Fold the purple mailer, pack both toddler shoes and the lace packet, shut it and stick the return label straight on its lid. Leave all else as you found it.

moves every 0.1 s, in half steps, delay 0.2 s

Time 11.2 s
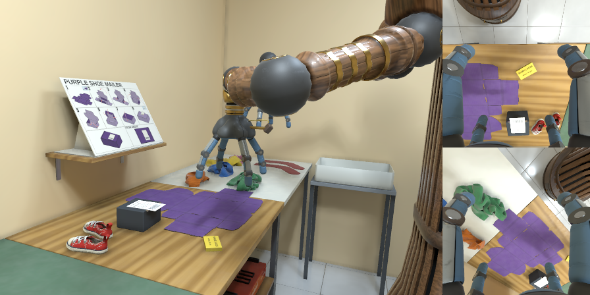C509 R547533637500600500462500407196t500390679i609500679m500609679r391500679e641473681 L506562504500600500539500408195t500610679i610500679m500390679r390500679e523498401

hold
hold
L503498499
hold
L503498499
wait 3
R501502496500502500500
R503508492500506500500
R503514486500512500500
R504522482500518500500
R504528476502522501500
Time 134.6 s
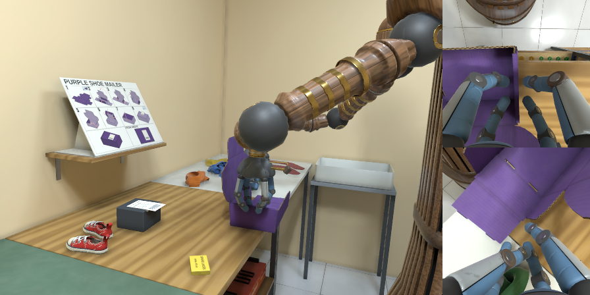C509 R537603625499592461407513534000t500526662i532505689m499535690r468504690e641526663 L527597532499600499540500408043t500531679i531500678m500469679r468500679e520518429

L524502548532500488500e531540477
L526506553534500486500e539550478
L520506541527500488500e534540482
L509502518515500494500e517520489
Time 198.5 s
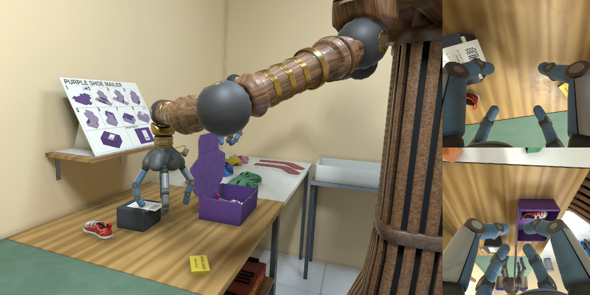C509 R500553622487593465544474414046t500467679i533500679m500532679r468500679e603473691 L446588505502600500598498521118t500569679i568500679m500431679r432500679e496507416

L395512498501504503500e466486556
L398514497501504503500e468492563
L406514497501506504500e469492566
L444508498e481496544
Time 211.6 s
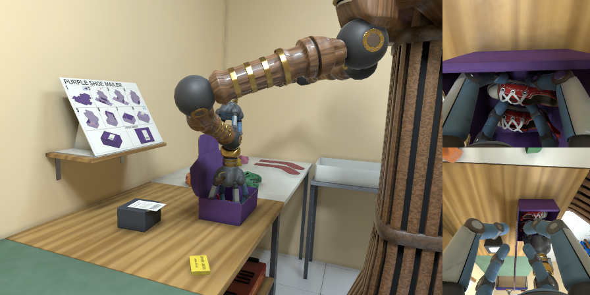C509 R500553622487593465544473414046t500467679i533500679m500532679r468500679e603473691 L505614561500600500408500461056t500537677i539505677m498461676r465501677e479504468

Lt500516502i516496501m502484502r482499501
Lt500512501i517496501m502484502r486499501
Lt500505501i513496501m501494501r493499501
Li509497501m500500501
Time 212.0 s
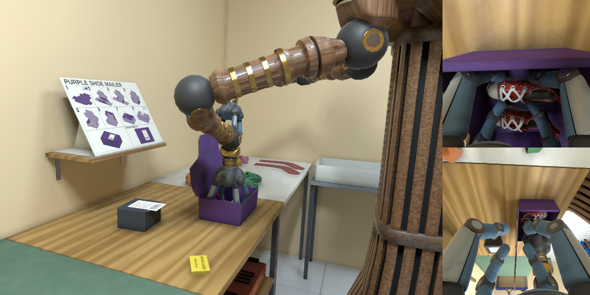C509 R500553623487593465544473414046t500467679i533500679m500532679r468500679e603473691 L505614561500600500408500462076t500547678i547502678m499452677r454501678e479504469

hold
Li502500501
Li500501500
Li498502501r499499501
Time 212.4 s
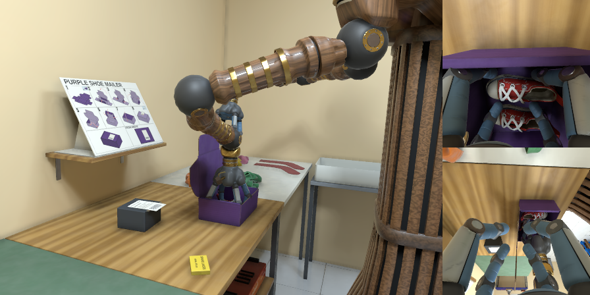C509 R500553622487593465544473414046t500467679i533500679m500532679r468500679e603473691 L505614561500600500408500462086t500552679i560498679m500447679r447501679e479503469

Li497502500r500499500
Li496502500
Li496501500
Li496501499
Li496500499
hold
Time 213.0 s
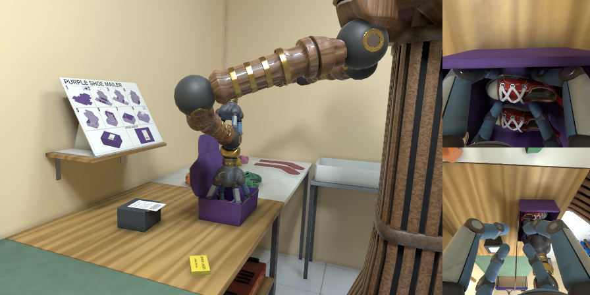C509 R500553622487593465544473414046t500467679i533500679m500532679r468500679e603473691 L505614561500600500408500462086t500552679i556500679m500447679r448500679e479504469

hold
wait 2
L501490498
L501478498
L501468498
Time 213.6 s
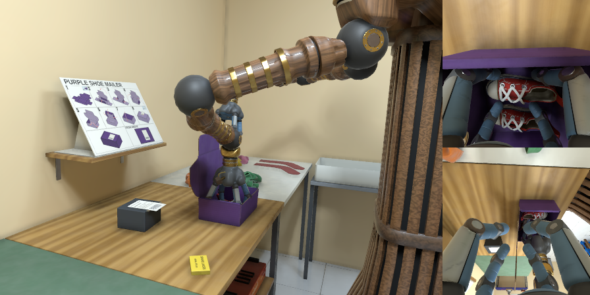C509 R500553622487593465544473414046t500467679i533500679m500532679r468500679e603473691 L505613561500600500407500462086t500552679i553500678m500447679r448500679e479503469

L501464496
L502450494t500506500i506500500m500494500r494500500
L503424491500498500500t500508500i508500500m500493500r492500500
L505412472500496500500m500493500e488448468
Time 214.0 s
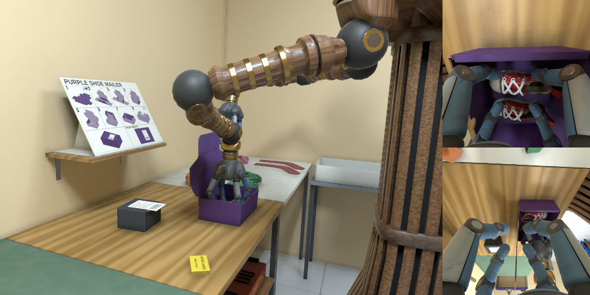C509 R500553622487593465544473414046t500467679i533500679m500532679r468500679e603473691 L505605561500600500408500462088t500553679i554500678m500446679r447500679e478499467

L506422445500494500500e491446446
L497448423500490500500
L486478406499486497500r499500500
L477496399499484497500
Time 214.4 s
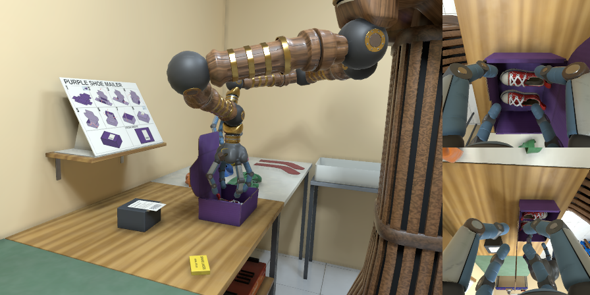C509 R500553623487593464544473414046t500467679i533500679m500532679r468500679e603473691 L506589553499600501409499458101t500560679i560500679m500440679r440500679e476490460

L474500398498484499500e522482398
L475500399498484499500e527478402
L477500399498484499500e534480402
L475498401500484500500e541480406
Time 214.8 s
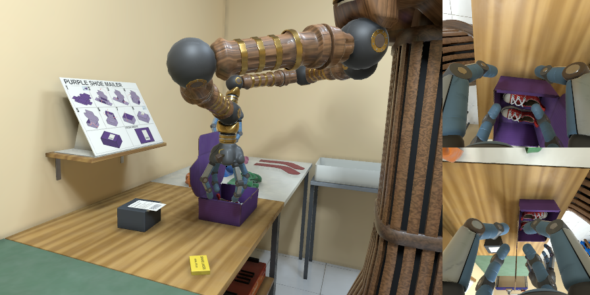C509 R500553622487593465544473414046t500467679i533500679m500532679r468500679e603473691 L500588528500600500416500446101t500560679i561500679m500439679r439500679e482485431

L475498399500484500500e546474404
L477500399498484499500
L475500401498484499500
L475504401500482500500
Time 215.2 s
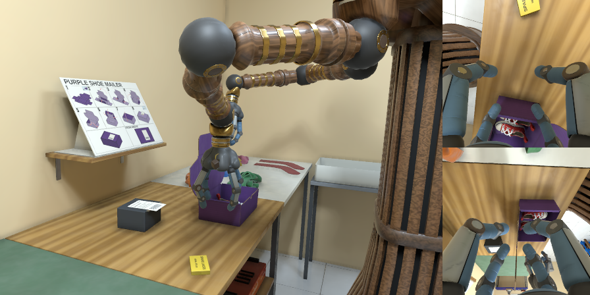C509 R500553622487593465544473414046t500467679i533500679m500532679r468500679e603473691 L495588508500600501422500437101t500560679i561500679m500439679r439500679e490481413

L477512401500482500500
L476520403497484501500
L477528406497484501500
L479532408500484500500t500496500i496500500m500505500r505500500e552496452
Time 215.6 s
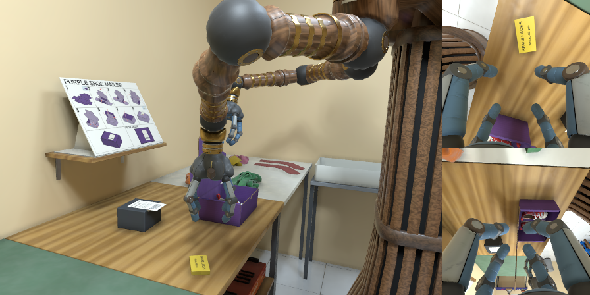C509 R500553622487593465544473414046t500467679i533500679m500532679r468500679e603473691 L489591483500600500432500427101t500560679i561500679m500439679r439500679e507476391

L479536408500484500500e551498456
L483528431499486502500t500496500i496500500m500505500e534504474
L494512468t500496500i496500500m500505500r505500500
Lt500496500i496500500
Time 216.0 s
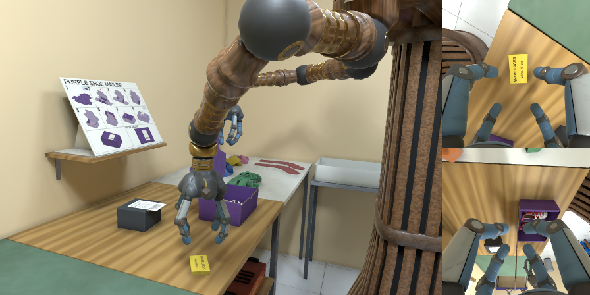C509 R500553622487593465544473414046t500467679i533500679m500532679r468500679e603473691 L484598466500600500441500419094t500557679i558500679m500443679r443500679e516475382

Li496500500m500505499r504500500
Li499500500m500501500r501500500
Lt500497499i496500499m500505499r504500499
Lt500500501i499500500m500499500r499500500
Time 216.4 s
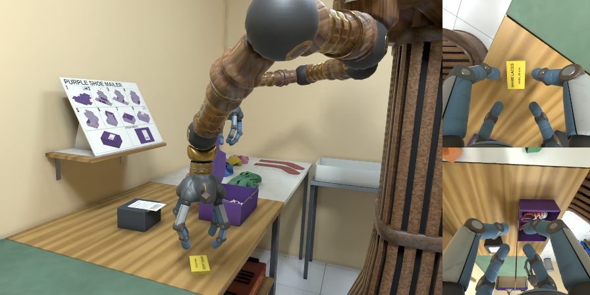C509 R500553622487593465544473414046t500467679i533500679m500532679r468500679e603473691 L484598464500600500442500419085t500553679i553500679m500448679r448500679e519475380

L502498501r499500500
Lt500501501i501500501
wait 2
L503528499t500505499i505500500m500495500r495500500
L503556497t500508500i508500500m500492501r492500501
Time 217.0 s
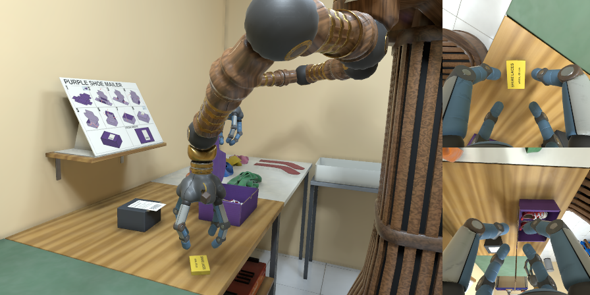C509 R500553622487593465544473414046t500467679i533500679m500532679r468500679e603473691 L484598464500600500442500419085t500553679i553500679m500448679r447500678e519475380

L505564498i507500500m500493500r493500500
L504560495500502500500t500501500i501500500m500498500r498500500
L503546497r501500500
L503530499
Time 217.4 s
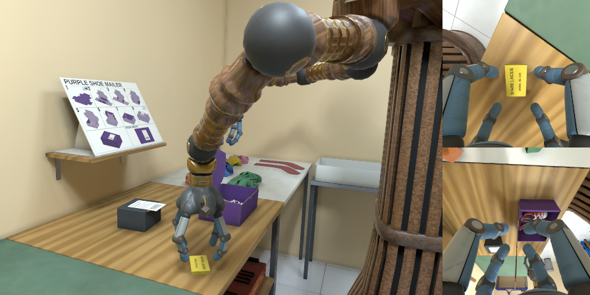C509 R500553622487593465544474414046t500467679i533500679m500532679r468500679e603473691 L484609463500600500442500419098t500559679i559500679m500441679r441500679e518483382

L502514501
hold
hold
Lt500497500i497500500m500503500r503500500
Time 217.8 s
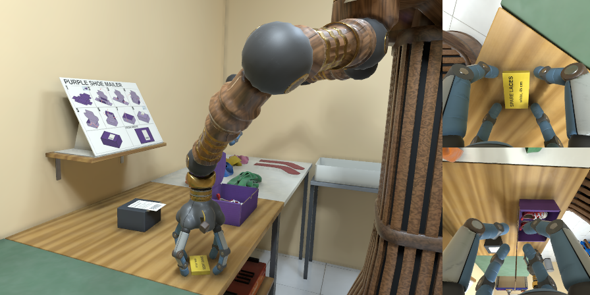C509 R500553622487593465544474414046t500467679i533500679m500532679r468500679e603473691 L484616463500600500441500419097t500558679i558500679m500442679r442500679e518488383

Lt500492500i491500500m500508500r508500500
Lt500488500i488500500m500512500r512500500
Lt500488500i488500500m500512500r512500500
Lt500498499i497500499m500503499r503500499
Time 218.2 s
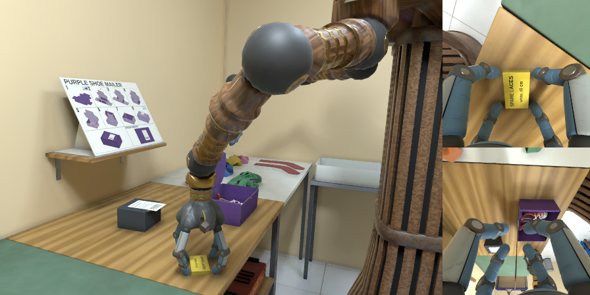C509 R500553622487593465544473414046t500467679i533500679m500532679r468500679e603473691 L484616463500600500441500419087t500553679i554500679m500446679r446500679e518488383

Lt500495498i492500497m500507497r508500497
Lt500491496i485500494m499513495r513500495
Lt500488496i482500494m499516495r516499495
Li486502496
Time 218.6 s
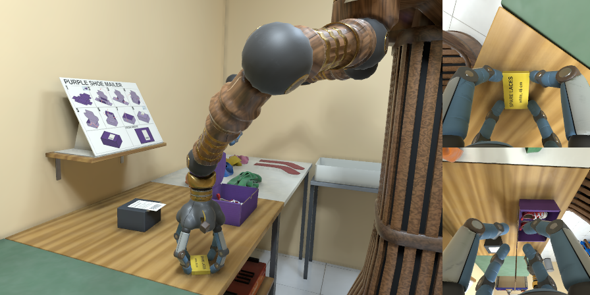C509 R500553622487593465544473414046t500467679i533500679m500532679r468500679e603473691 L484616463500600500441500419072t500546678i545499677m501454677r456501677e518488383

Li488506497r511495497
Li490508497m496511497r509494497
Li490509497m495511497
Li489509496r509493497
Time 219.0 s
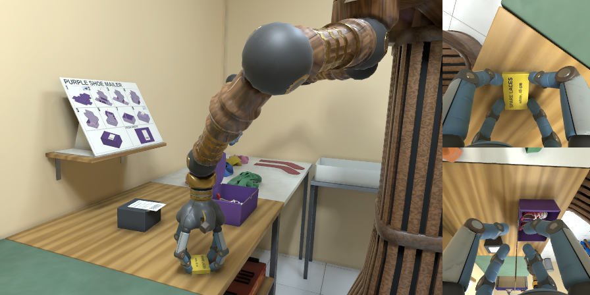C509 R500553622487593465544473414046t500467679i533500679m500532679r468500679e603473691 L484616463500600500441500419067t500544677i542496677m503457677r458503677e518488383

hold
Li489510496m494511496
hold
Li489512496m493511496r509492497
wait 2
L503490499
L503478499i489512496m492511496r509491497
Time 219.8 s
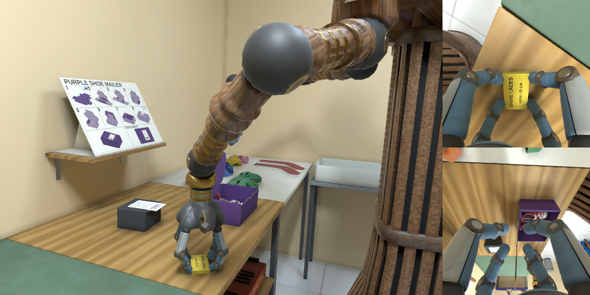C509 R500553622487593465544473414046t500467679i533500679m500532679r468500679e603473691 L484616463500600500441500419067t500544677i542497677m503457677r458502677e518488383

L502466501
L502456501
L502452501m491511496r509490497
L502456501
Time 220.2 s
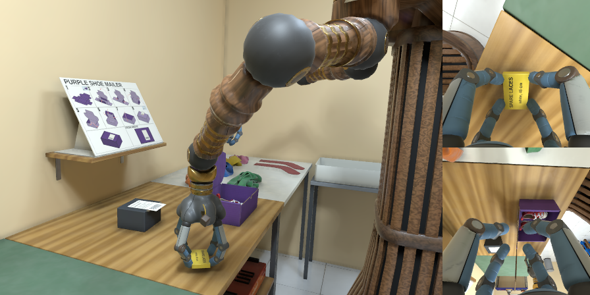C509 R500553622487593465544473414046t500467679i533500679m500532679r468500679e603473691 L484611463500600500441500419067t500544677i542497677m503457677r458502677e519485382

L500472500
hold
Lm490511496r509489497
hold
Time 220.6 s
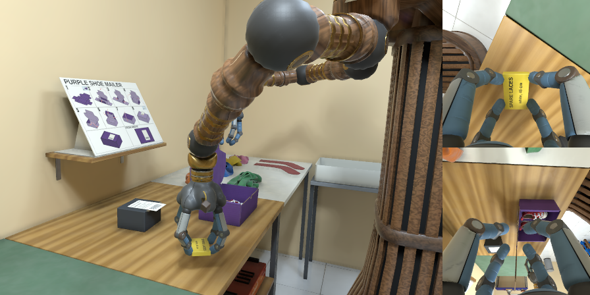C509 R500553622487593465544473414046t500467679i533500679m500532679r468500679e603473691 L484603463500600500441500419067t500544677i542497677m503457677r458502677e519479381

L502492501500498500500
L505464510500494500500
L507432522500490500500m489511496r510489496
L510420527500488500500
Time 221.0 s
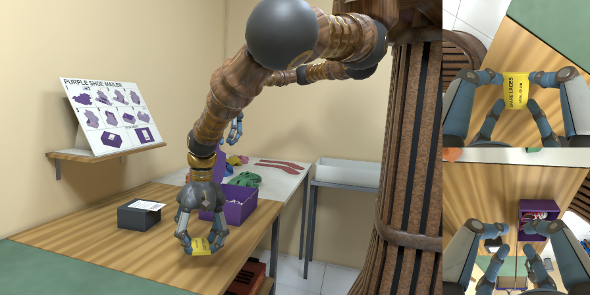C509 R500553622487593465544473414046t500467679i533500679m500532679r468500679e603473691 L484602463500600500442500418067t500544677i542497677m503457677r458502677e519479380

L509420529500486500500e487454506
L510424533500486500500
L510432544500484500500
L515452567501478498500
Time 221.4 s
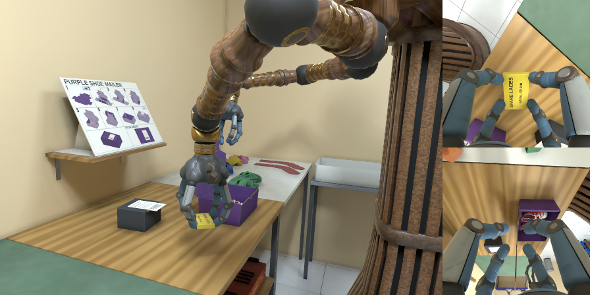C509 R500553622487593465544473414046t500467679i533500679m500532679r468500679e603473691 L485585469499600500451500413067t500544677i542497677m502457677r458502677e518470380

L520472585501474498500
L522494596501474498500
L523508599500474500500e428542575
L523512599500474500500
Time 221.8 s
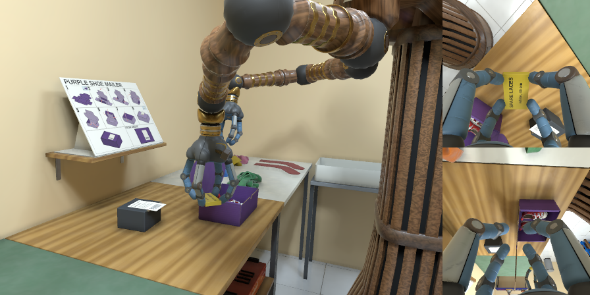C509 R500553622487593465544474414046t500467679i533500679m500532679r468500679e603473691 L489576485500600500467500406067t500544677i542497677m502457677r458502677e510469387

L524512597500474500500
L522512596500474500500
L522512596502474501500
L524512597502476501500e455546595
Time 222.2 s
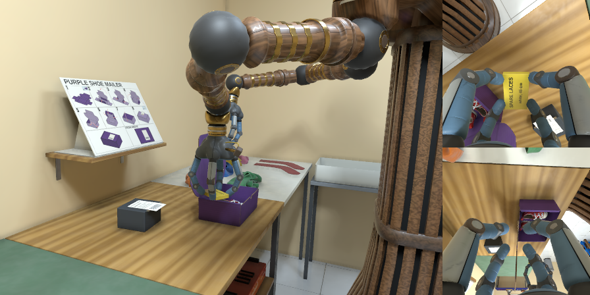C509 R500553622487593465544473414046t500467679i533500679m500532679r468500679e603473691 L494579510500600499490499401067t500544677i542497677m502457677r458502677e492483409

L522514596502476501500e459540600
L522512596502474501500
L522512596502474501500
L523512594500474500500
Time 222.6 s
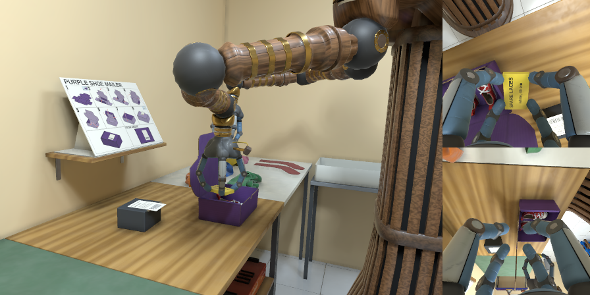C509 R500553622487593465544473414046t500467679i533500679m500532679r468500679e603473691 L498582532500600500510500400067t500544677i542497677m502457677r458502677e483493431

L522512596502474501500
L522512596502476501500e490534602
L521514594502476501500e494526599
L520524591502480501500e501530596
